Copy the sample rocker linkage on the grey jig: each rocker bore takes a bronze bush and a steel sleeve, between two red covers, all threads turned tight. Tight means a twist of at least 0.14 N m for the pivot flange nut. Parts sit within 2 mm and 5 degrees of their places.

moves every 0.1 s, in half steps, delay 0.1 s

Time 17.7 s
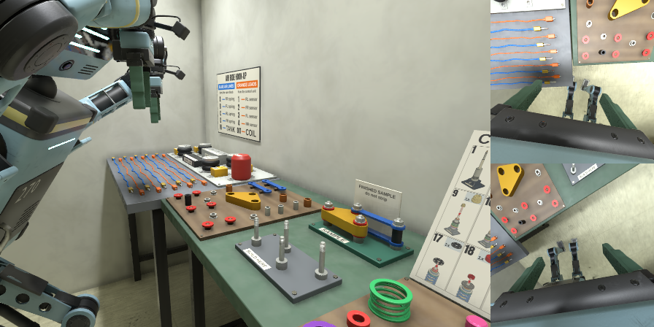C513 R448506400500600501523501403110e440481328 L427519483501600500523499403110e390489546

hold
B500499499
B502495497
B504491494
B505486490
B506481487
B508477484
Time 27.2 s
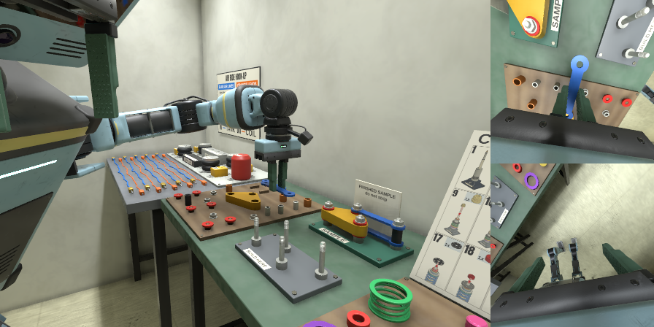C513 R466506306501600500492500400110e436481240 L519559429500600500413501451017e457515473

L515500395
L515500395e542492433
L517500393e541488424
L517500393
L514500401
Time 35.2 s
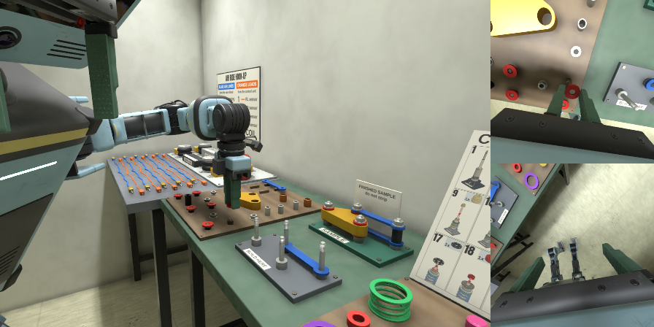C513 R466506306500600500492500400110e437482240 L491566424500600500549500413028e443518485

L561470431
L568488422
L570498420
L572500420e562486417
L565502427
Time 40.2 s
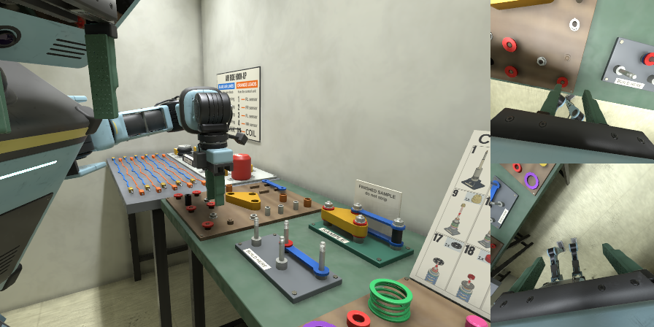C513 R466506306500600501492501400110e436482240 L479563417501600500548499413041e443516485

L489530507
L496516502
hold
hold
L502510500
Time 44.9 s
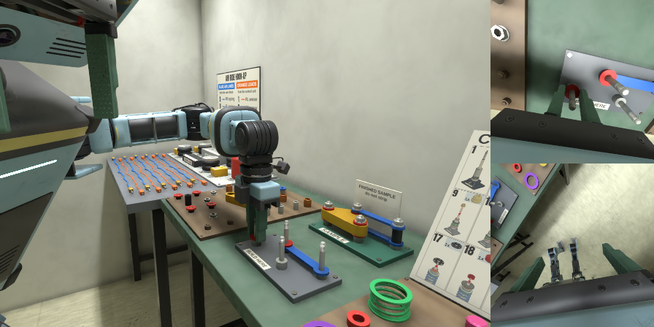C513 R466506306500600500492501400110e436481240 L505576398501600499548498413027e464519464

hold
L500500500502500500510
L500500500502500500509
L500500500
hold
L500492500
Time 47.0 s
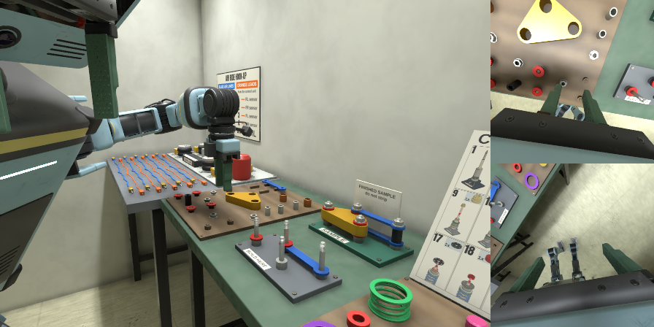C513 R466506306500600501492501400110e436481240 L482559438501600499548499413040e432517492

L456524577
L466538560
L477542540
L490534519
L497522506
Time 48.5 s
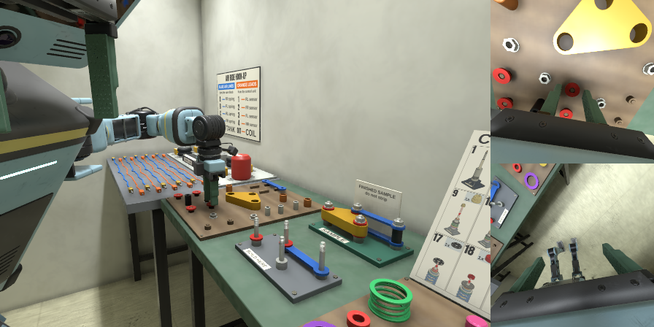C513 R466506306500600500492501400110e436481240 L473577454501600500549499413040e410523499

L500506500
hold
L500502500
L500502498500500500460
hold
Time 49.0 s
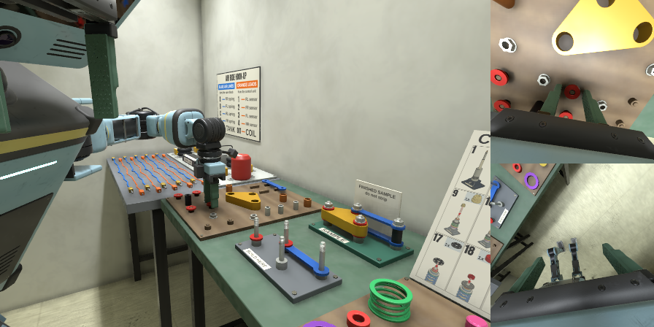C513 R466506306500600500492501400110e436481240 L473578455501600500549499413040e410524499

hold
hold
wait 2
L500488500
L500472500
L505450495
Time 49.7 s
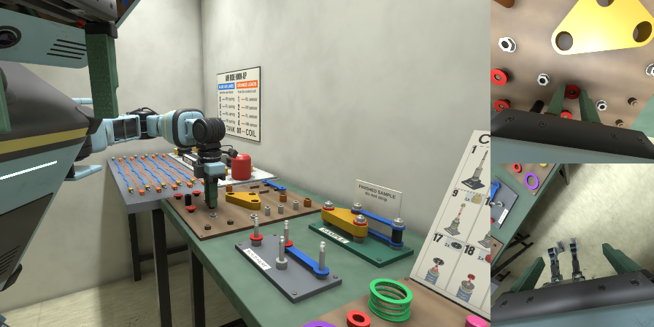C513 R466506306500600500492501400110e436481240 L473577454501600500549499413028e410523499

L510436485
L520436464
Re500500500 L531448443e569478482
L541468426
L549484415
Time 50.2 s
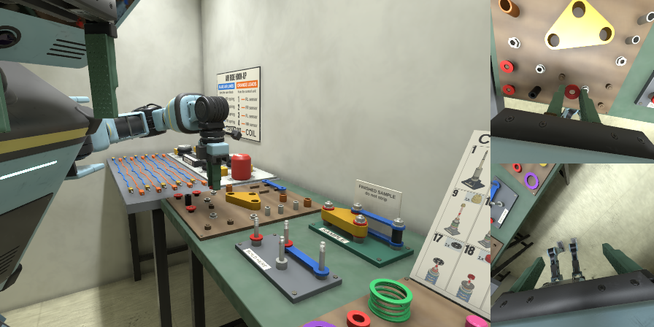C513 R466506306500600500492500400110e436481240 L477562447501600500548499413028e419520497

L551496410
L552500408
L549500409
L549500409e582486439
L549500409e577484433
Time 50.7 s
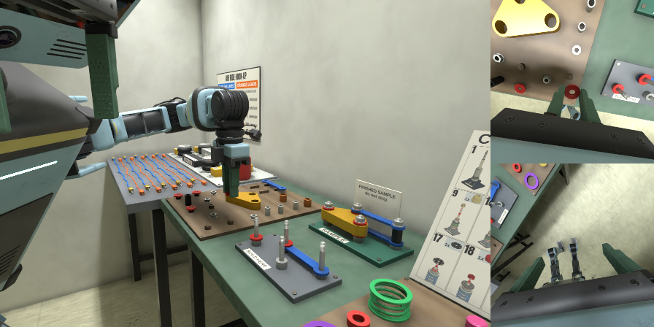C513 R466506306500600500492500400110e436481240 L490560422500600500549500413028e445516484

L549500409e571486428
L549502409e566488423
L549500409
L549500409
L549500411
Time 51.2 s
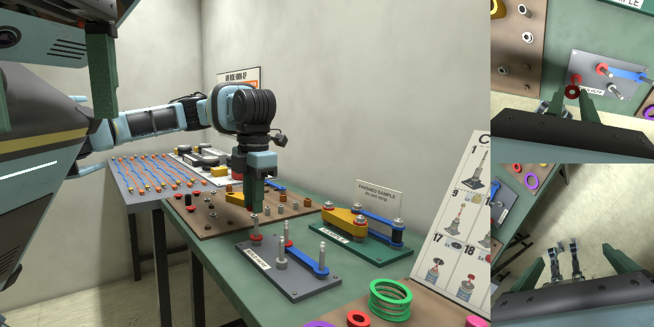C513 R466506306500600500492500400110e436481240 L504560397500600500548500413028e464512463

L546504417
L541508428
L526512453
L513514475
L505510493e503496490
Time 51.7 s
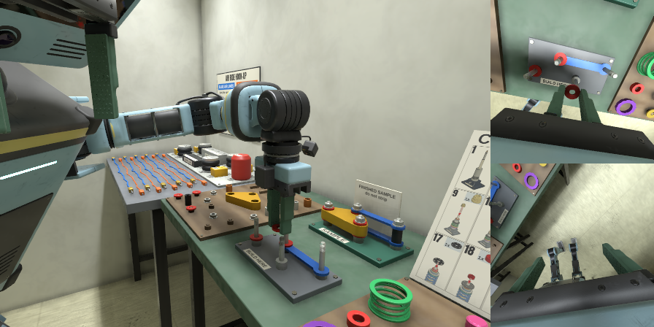C513 R466506305500600500492501400110e436481240 L515562377500600500548500413028e474513442

L502504498
hold
hold
hold
L500504500
L500510500
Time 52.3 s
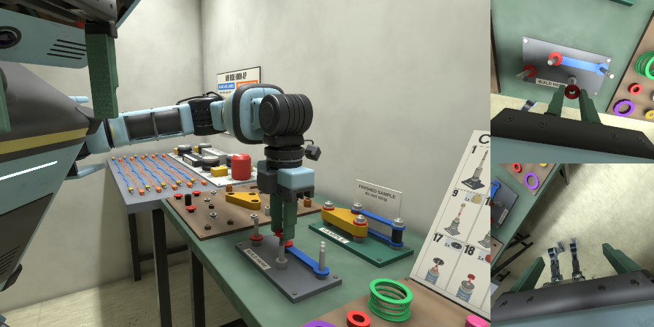C513 R466506306500600500492501400110e436481240 L516563376500600499548499413028e475513441

L500516500
L500528500
L500540500
L500546502
L500542500
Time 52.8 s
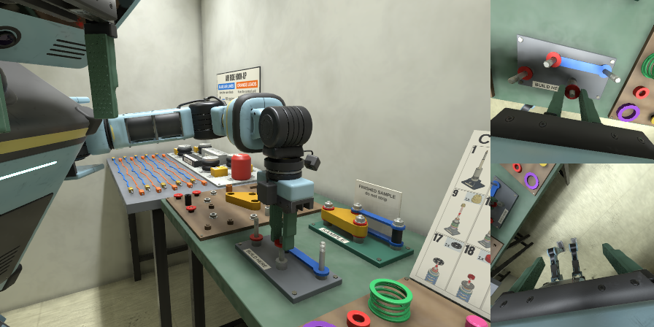C513 R466506306501600501492501400110e436481240 L516569376500600499548499413028e475516441

L500528500
L500514500
L500506500
hold
hold
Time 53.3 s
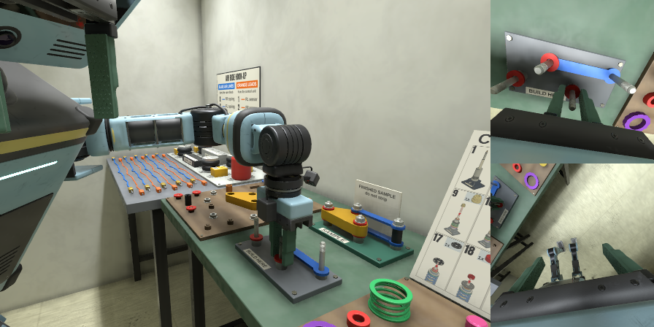C513 R466506306500600500492501400110e436481240 L516576376500600499548499413028e475520441

L500500500500500500510
L500500500500500500509
hold
hold
L500498500
L500488500
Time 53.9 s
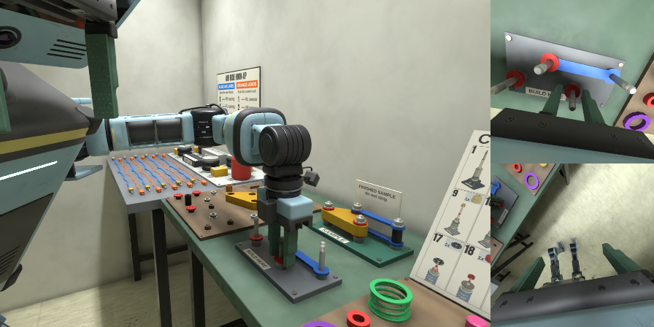C513 R466506306500600500492501400110e436481240 L516576376500600499548499413037e475520441

L500472500
L500450500
L498436502500500500496e496464502
L493440509
L483456524
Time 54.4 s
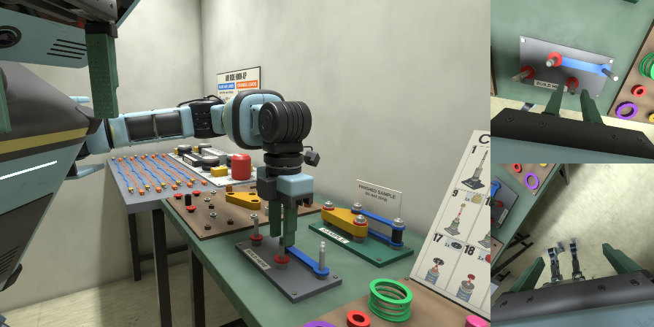C513 R466506306501600500492501400110e436481240 L516564376501600499548499413033e475515441

L466476548
L451488569
L442496582
L437498587e448500592
L435500589e439500589
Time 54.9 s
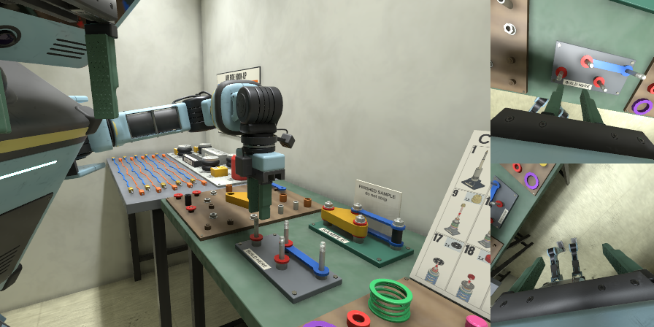C513 R466506306500600501492501400110e436481240 L504559393501600499548499412033e468512457

L437500587e436504583
L437500587
L437500587
L437500587
L437500587
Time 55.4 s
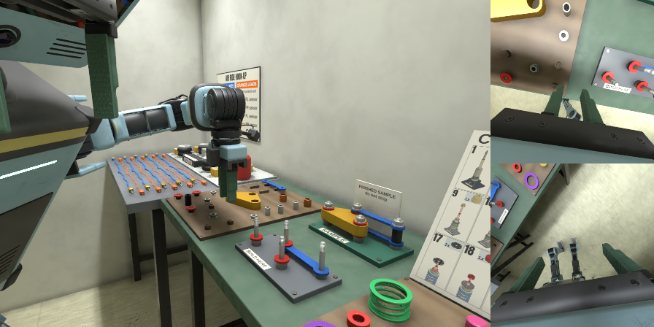C513 R466506306500600501492501400110e436481240 L486559417501600499548499413033e449514480

L437500587
L437500587
L439500585
L437500585
L437502585
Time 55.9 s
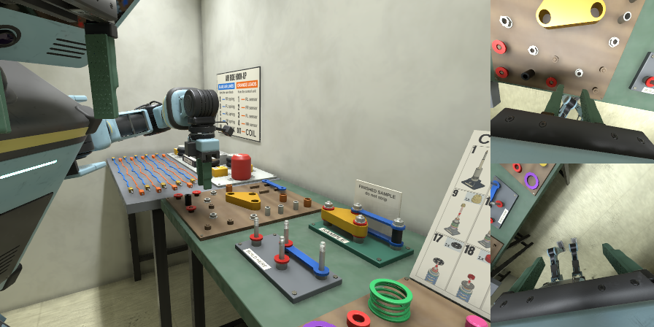C513 R466506306500600501492501400110e436481240 L469559441501600499548499413033e421519496

L439508585
Re500502500 L447520574e398528508
L459530559
L476532535
L488528515
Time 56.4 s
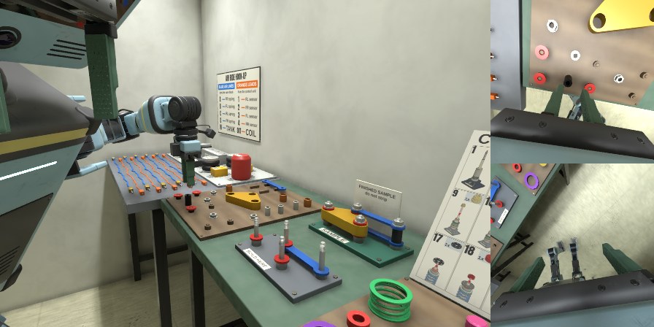C513 R466506306500600501492501400110e436481240 L455564460501600499549499413033e392526500

L498516504
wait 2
L500500500
L500502500
L500510500
L500518498
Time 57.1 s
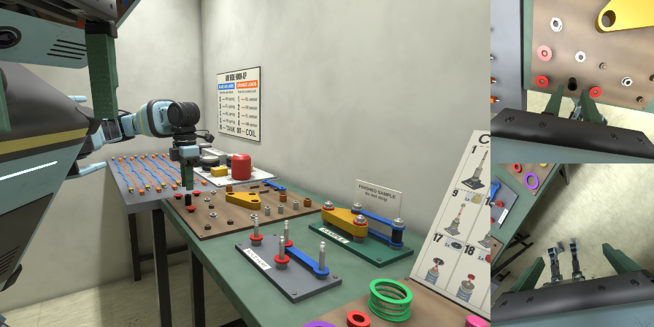C513 R466506306500600500492501400110e436481240 L454567461501600500549500413033e389526500

L500528498
L500534500
L500530500
L500520500
L500512500
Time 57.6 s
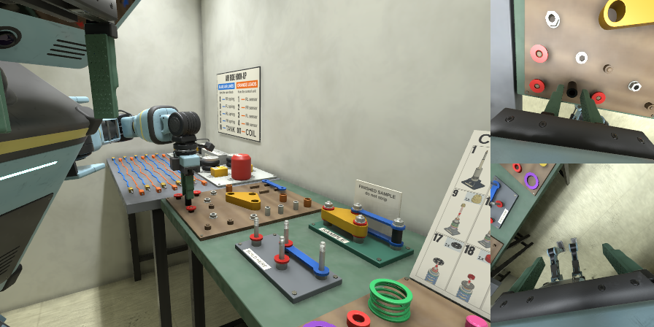C513 R466506306500600500492501400110e436481240 L454575461501600500548500413033e388526500

L500508500
hold
hold
L500500500500500500468
hold
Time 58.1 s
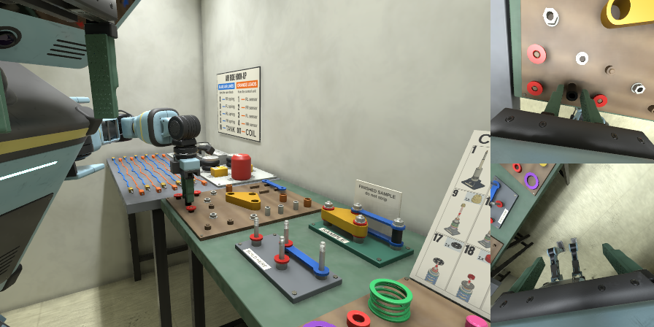C513 R466506306500600500492501400110e436481240 L454577461501600500548500413033e388526500

hold
hold
hold
hold
L500486500
L500468500
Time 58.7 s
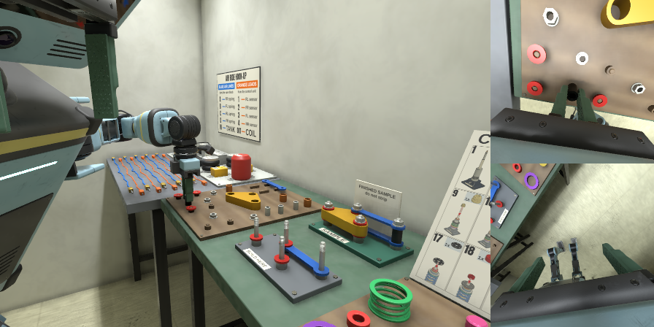C513 R466506306500600500492501400110e436481240 L454577461501600500548500413019e388526500

L507444495e518502502
L514426486e538500503
L528426467
L542442449
L557464432
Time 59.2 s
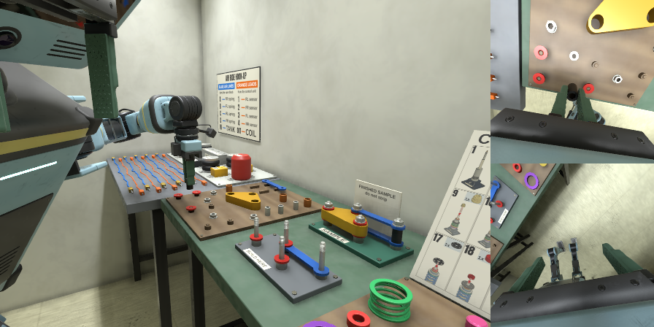C513 R466506306501600500492501400110e436481240 L457561457501600500549499413019e396525500

L568484422
L571496416
L571500414e609474463
L573500414e606474454
L573500416e601476446
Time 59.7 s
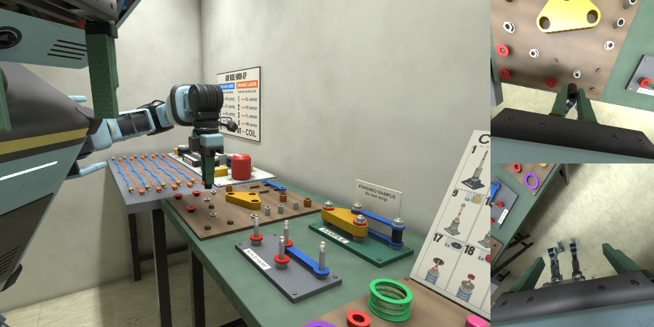C513 R466506306501600500492500400110e436481240 L475556436500600500548500412019e427518494

L573502416
L573502414
L571502414
L571500416
L571500416e568484418
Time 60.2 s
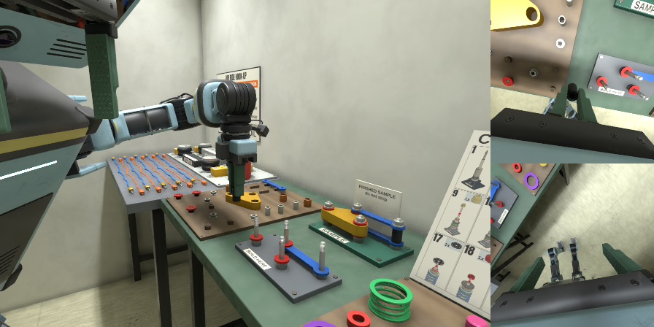C513 R466506306500600500492500400110e436481240 L495556413500600500548500413019e453513476

L571500416
L573498416
L573500416
L573502416
L572500418
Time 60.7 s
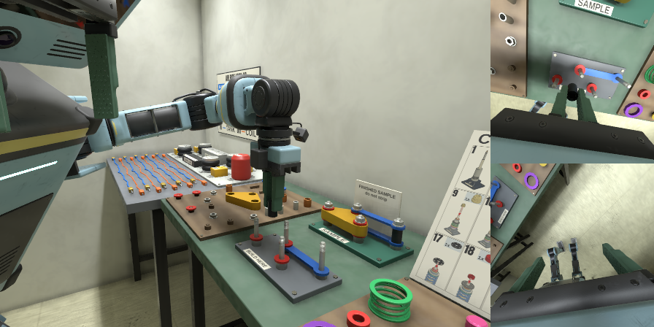C513 R466506306500600500492500400110e436481240 L515556389500600500548500413019e470511451

L568500422
L561502431
L544506453
L527506473
L513504492e500496484
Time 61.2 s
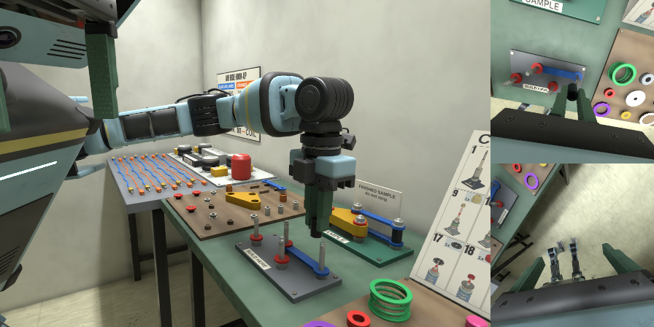C513 R466506305500600500492501400110e436481240 L531557369500600499548500412019e478512424

hold
hold
L500500500
hold
L500502500
L502504500
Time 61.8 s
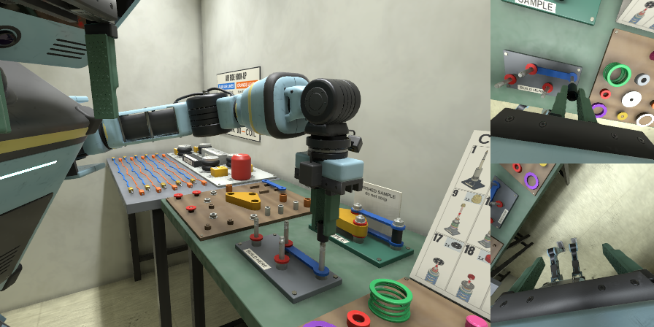C513 R466506306500600500492501400110e436481240 L533557368500600499548499412019e478511422

L502510500
L500514500
L500522500
L500530500
L500536500
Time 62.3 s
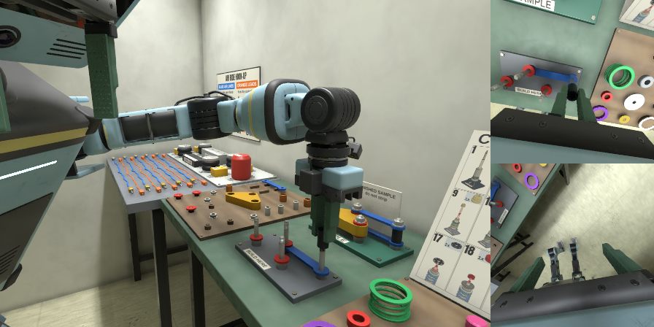C513 R466506306501600500492501400110e436481240 L533562368500600499548499413019e478513422

L500536500
L498534500
L498530500
L500522500
L500514500
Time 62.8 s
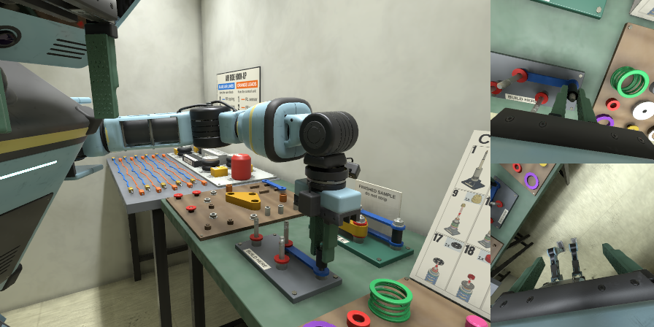C513 R466506306500600500492501400110e436481240 L533571368500600499548499413019e479518423

hold
hold
hold
L500500500500498500510
hold
L500500500500500500500
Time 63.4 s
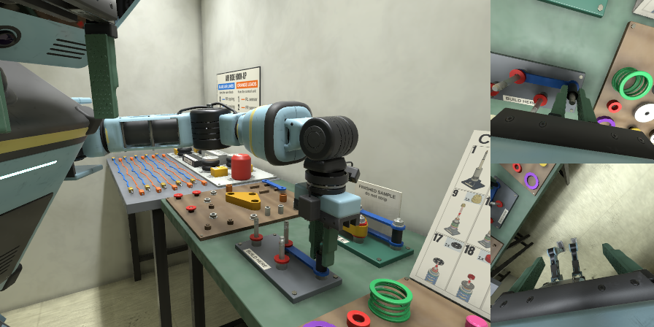C513 R466506306500600500492501400110e436481240 L533572368500600499549499413026e479519423

hold
L500492500
L500480500
L500464500e498474498
L500450500
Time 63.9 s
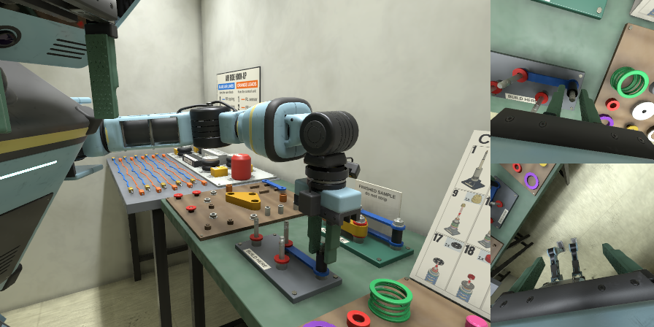C513 R466506306500600500492501400110e436481240 L533569368500600499549499413029e479518423

L496450514500506500540
L485466537500514500540
L478480566500522500540
L471492589500528500540
L465498603500534500529e473498604
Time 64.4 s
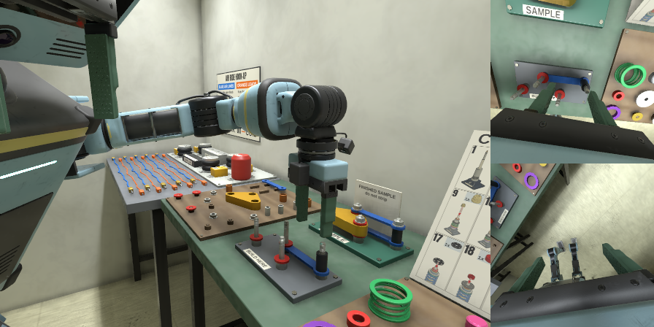C513 R466506306500600501492501400110e436481240 L529559378501600499538499407070e477513432

L463500606500538502500e463500604
L463500604500540502500e458506598
L463500606500542500500e452504593
L463500606502546500500
L465500605502546502500
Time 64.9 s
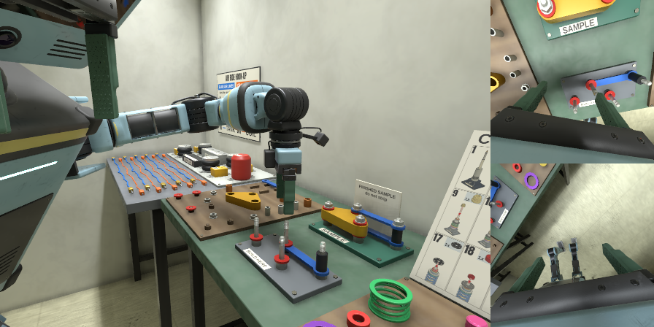C513 R466506306501600501492501400110e436481240 L519559407501600499501499400092e466513460

L465502605500546502500
L465500607500544500500
L463498604500542500500
L463500604500542500500e432506558
L465502607502540500500e431504552
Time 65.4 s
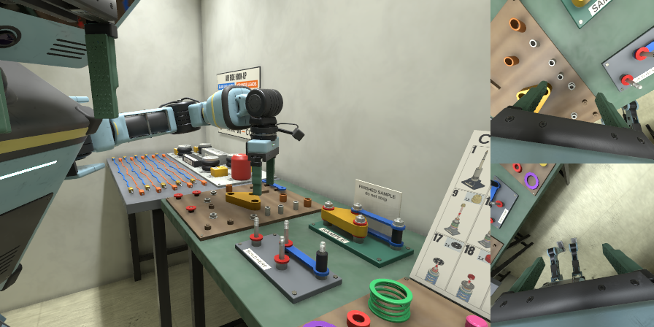C513 R466506306500600501492501400110e436481240 L509559436501600499459500409092e449517480

L465504605502536502500e432506546
L466512597500530502500
L470524585500524500500
L478532564502516500500
L490532533502508500500
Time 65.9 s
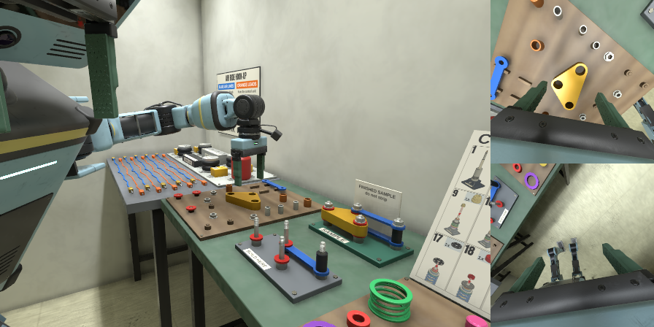C513 R466506306501600501492501400110e436481240 L500563462501600499435500424092e431519492

L497524512500502500500
hold
hold
hold
L502508498
L502518500
